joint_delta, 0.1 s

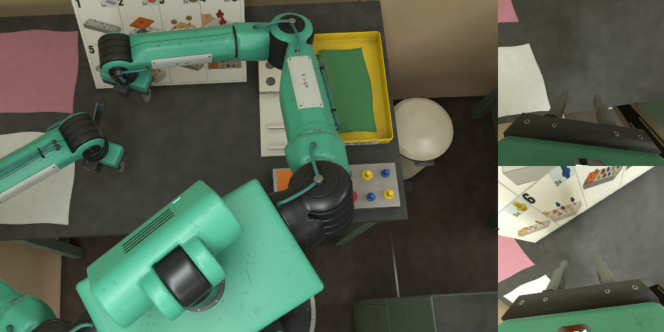R joints 68 27 -77 98 -109 94 -63, 573 -74 1001, 1 1 -100, -75 -66 -1, 50. L joints 76 30 -92 118 75 -87 39, 448 65 1000, -1 -1 -100, -76 -66 1, 50. Torso joints 758. Base. Camera -11 -45 2221, 22 -14 -97, -52 -85 0

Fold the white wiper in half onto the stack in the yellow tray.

R500501500501500500500500 L500499500500500500500500 B498512564
